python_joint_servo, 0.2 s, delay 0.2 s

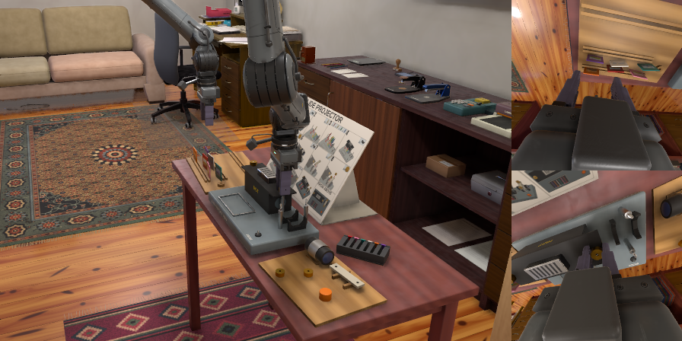R joints -9 24 -44 91 -26 -66 90, 226 -127 119, 1 0 -100, -31 -95 0, 22. L joints 8 62 -56 94 -45 -30 82, 268 398 171, 0 0 -100, -27 -96 0, 59. Torso joints 728. Base. Camera -540 -1175 718, 50 77 -39, 84 -54 1
right.servo_j([-0.149, 0.417, -0.765, 1.589, -0.455, -1.144, 1.574])
right.gripper.move(0.022)
left.servo_j([0.143, 1.089, -0.969, 1.637, -0.790, -0.522, 1.423])
left.gripper.move(0.059)
torso.move(0.728)
base.move(0.000, 0.000, 0.000)

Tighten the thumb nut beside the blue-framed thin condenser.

right.servo_j([-0.306, 0.275, -0.587, 1.606, -0.127, -1.197, 1.965])
right.gripper.move(0.000)
left.servo_j([0.142, 1.089, -0.969, 1.638, -0.790, -0.523, 1.424])
